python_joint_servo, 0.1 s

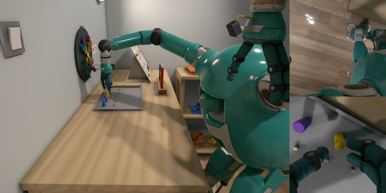R joints -49 124 67 76 -72 80 -99, 507 -508 73, 0 -5 -100, 29 -96 5, 24, tips 0 -21 146, 12 20 147, -12 20 147. L joints 169 106 -82 131 -35 116 -17, 242 285 310, 0 0 -100, 0 -100 0, 126, tips 0 75 145, 12 -74 147, -12 -74 147. Torso joints 362. Base. Camera 580 645 441, -23 -91 -35, -97 25 0
right.servo_j([-0.848, 2.162, 1.174, 1.335, -1.248, 1.396, -1.724])
right.gripper.move(0.024)
right.move_thumb(0.000, -0.021, 0.146)
right.move_index(0.012, 0.020, 0.147)
right.move_middle(-0.012, 0.020, 0.147)
left.servo_j([2.956, 1.842, -1.427, 2.281, -0.605, 2.017, -0.300])
left.gripper.move(0.126)
left.move_thumb(0.000, 0.075, 0.145)
left.move_index(0.012, -0.074, 0.147)
left.move_middle(-0.012, -0.074, 0.147)
torso.move(0.362)
base.move(0.000, 0.000, 0.000)

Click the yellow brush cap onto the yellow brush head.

right.servo_j([-0.854, 2.168, 1.171, 1.330, -1.244, 1.387, -1.725])
right.gripper.move(0.029)
right.move_thumb(0.000, -0.024, 0.146)
right.move_index(0.012, 0.022, 0.147)
right.move_middle(-0.012, 0.023, 0.147)
